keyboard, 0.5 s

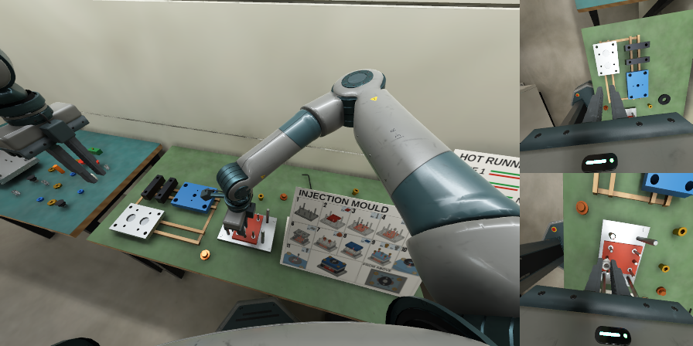R -58 574 258, 0 100 0, 24 0 97, 18. L -434 341 302, 0 100 0, 24 0 97, 17. Base. Camera 1540, 0 74 67, 100 0 0

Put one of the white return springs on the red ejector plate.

R> f7 w1 x18
